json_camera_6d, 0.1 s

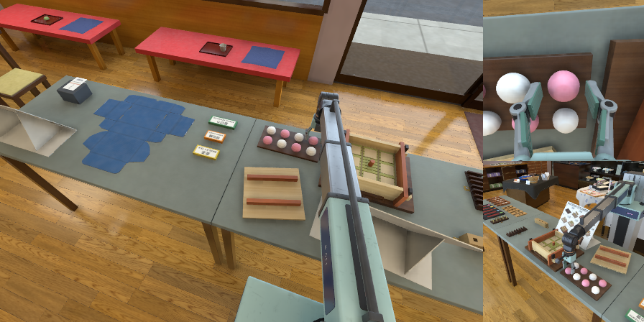R 358 -110 1150, 0 61 79, 94 27 -21, 60. Base. Camera 886, 0 -61 -79
{"arm": {"position": [0.358, -0.110, 1.150], "rotation": [0.340, -0.745, 0.574, 0.940, 0.270, -0.207], "gripper": 0.060}, "base": [0.000, 0.000, 0.000]}

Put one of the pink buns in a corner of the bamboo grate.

{"arm": {"position": [0.358, -0.103, 1.158], "rotation": [0.340, -0.746, 0.572, 0.940, 0.269, -0.208], "gripper": 0.060}, "base": [0.000, 0.000, 0.000]}
